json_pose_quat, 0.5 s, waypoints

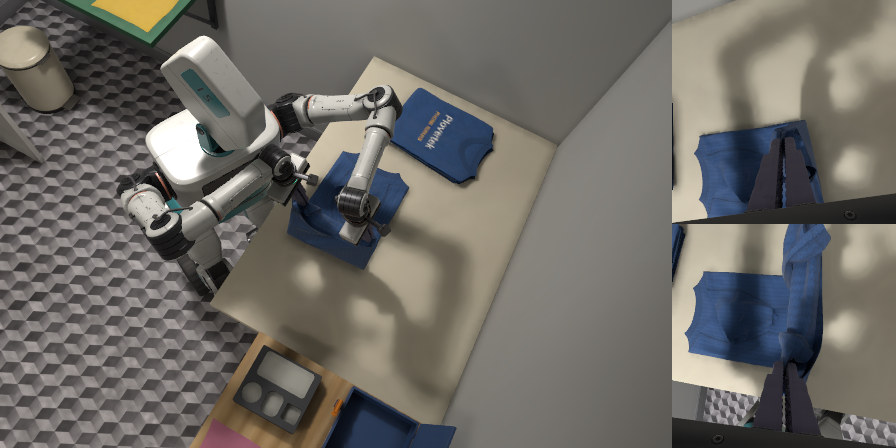R 278 128 1047, 11 27 -96, 41 -89 -21, 4. L 471 217 1047, 10 27 -96, 41 -89 -21, 5. Base. Camera 803 -288 2405, -28 30 -91, 58 81 9
{"right": {"position": [0.278, 0.128, 1.047], "rotation": [0.124, -0.968, -0.201, -0.080], "gripper": 0.004}, "left": {"position": [0.471, 0.217, 1.047], "rotation": [0.125, -0.968, -0.203, -0.078], "gripper": 0.005}, "base": [0.000, 0.000, 0.000]}

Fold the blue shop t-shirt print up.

{"right": {"position": [0.280, 0.124, 1.047], "rotation": [0.124, -0.970, -0.194, -0.081], "gripper": 0.000}, "left": {"position": [0.473, 0.211, 1.047], "rotation": [0.124, -0.970, -0.194, -0.079], "gripper": 0.000}, "base": [0.000, 0.000, 0.022]}
